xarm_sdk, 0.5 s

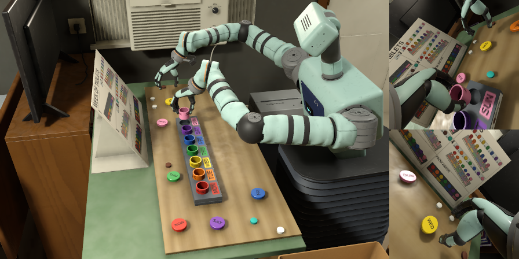R 610 -371 84, -2 1 -100, 100 6 -2, 52, tips 12 7 104, 18 71 105, 3 72 105. L 574 -148 95, 0 1 -100, -90 44 1, 31, tips 13 -18 104, 18 -62 105, 3 -61 105. Base. Camera 734 1068 871, -13 -81 -57, -99 17 -1
right.set_servo_cartesian([610.0, -370.7, 84.2, -178.9, -0.4, 93.5])
right.set_gripper_position(545)
right.move_thumb(12.4, 7.3, 104.4)
right.move_index(18.1, 71.5, 105.3)
right.move_middle(2.9, 71.6, 105.0)
left.set_servo_cartesian([574.3, -147.9, 95.1, 179.6, 0.3, -116.0])
left.set_gripper_position(330)
left.move_thumb(12.5, -17.6, 104.1)
left.move_index(18.3, -61.9, 105.2)
left.move_middle(2.9, -60.9, 104.8)
base.move(0.0, 0.0, 0.0)

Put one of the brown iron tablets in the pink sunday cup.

right.set_servo_cartesian([618.9, -480.7, 65.4, -178.8, -0.1, 90.4])
right.set_gripper_position(550)
right.move_thumb(12.5, 7.0, 104.4)
right.move_index(18.1, 71.4, 105.3)
right.move_middle(2.9, 71.7, 105.0)
left.set_servo_cartesian([571.6, -160.8, 74.2, 179.9, 0.0, -115.2])
left.set_gripper_position(175)
left.move_thumb(14.5, -36.7, 99.1)
left.move_index(17.6, -48.4, 102.2)
left.move_middle(3.5, -53.7, 102.8)
